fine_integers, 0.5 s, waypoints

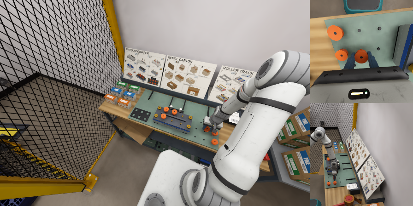R 461 -16 843, 0 0 -100, -10 100 0, 37. Base. Camera -9 184 1574, 55 28 -79, 46 -89 0
46082,-1583,84300,-1551,31374,-31,3673,0,0,0

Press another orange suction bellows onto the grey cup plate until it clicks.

44183,5517,91531,-1558,31383,-29,0,20,2,0
